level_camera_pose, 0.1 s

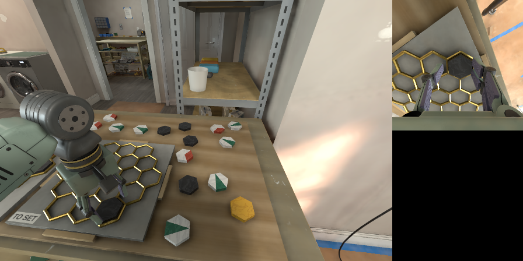R -213 365 219, 0 100 1, -59 0 -81, 62. Base. Head 8 35. Camera 431, 0 57 82, 100 0 0
R447591305500600501441500419062 B500500500 E500500

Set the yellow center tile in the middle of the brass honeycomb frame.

R455588305500600501442500419068
